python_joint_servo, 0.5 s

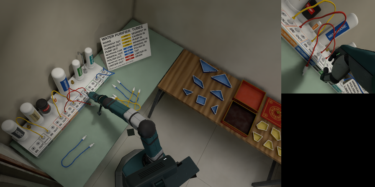R joints -11 16 110 1 -15, 652 122 127, 30 -10 -95, 89 38 25, 15, tips 17 26 106, 17 69 107, 6 43 74. Torso joints 480. Base. Camera -12 351 1580, 32 -33 -89, -56 -82 11
arm.servo_j([-0.193, 0.288, 1.913, 0.024, -0.257])
arm.gripper.move(0.015)
arm.move_thumb(0.017, 0.026, 0.106)
arm.move_index(0.017, 0.069, 0.107)
arm.move_middle(0.006, 0.043, 0.074)
torso.move(0.480)
base.move(0.000, 0.000, 0.000)

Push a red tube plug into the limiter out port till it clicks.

arm.servo_j([-0.247, 0.295, 1.869, 0.129, -0.686])
arm.gripper.move(0.016)
arm.move_thumb(0.018, 0.026, 0.106)
arm.move_middle(0.006, 0.044, 0.074)
